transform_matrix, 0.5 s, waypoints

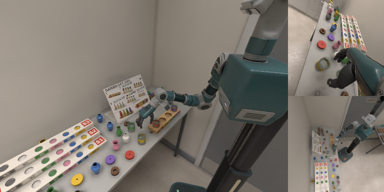R 449 -116 144, 2 -2 -100, 77 63 0, 62, tips 15 8 124, 24 85 125, 6 86 125, -10 40 66, -22 39 60. Base. Camera 349 553 780, 15 -84 -53, -98 -19 3
matrix: -0.635 0.773 0.016 0.449 0.772 0.635 -0.019 -0.116 -0.025 0.000 -1.000 0.144; gripper: 0.062; thumb: 0.015 0.008 0.124; index: 0.024 0.085 0.125; middle: 0.006 0.086 0.125; ring: -0.010 0.040 0.066; little: -0.022 0.039 0.060
base: 0.000 0.000 0.000

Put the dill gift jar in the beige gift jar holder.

matrix: -0.764 0.646 0.003 0.466 0.646 0.764 0.007 -0.083 0.002 0.008 -1.000 0.114; little: -0.021 0.039 0.060
